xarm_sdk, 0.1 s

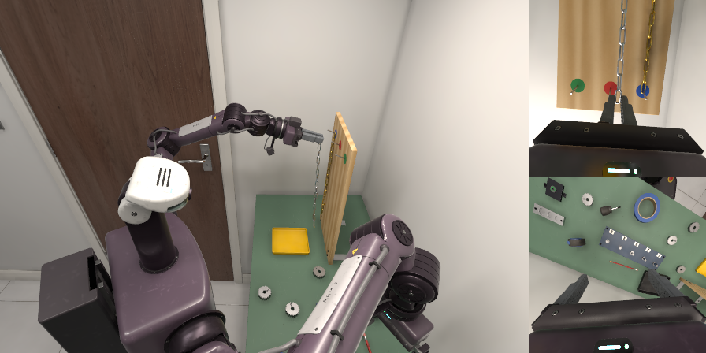R 400 -332 341, 0 0 -100, 0 100 0, 110. L 628 191 477, 84 -48 -26, 50 87 0, 11. Base. Camera 62 -454 948, 39 70 -60, 87 -49 0
right.set_servo_cartesian([399.7, -331.9, 341.5, 180.0, -0.1, 180.0])
right.set_gripper_position(850)
left.set_servo_cartesian([628.2, 191.4, 477.3, -179.4, 75.1, 150.5])
left.set_gripper_position(82)
base.move(0.0, 0.0, 0.0)

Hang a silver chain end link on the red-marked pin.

right.set_servo_cartesian([399.6, -331.8, 341.5, 180.0, -0.1, 180.0])
left.set_servo_cartesian([631.6, 176.8, 477.1, -181.4, 76.5, 148.1])
left.set_gripper_position(0)
base.move(-0.1, 0.0, 0.0)
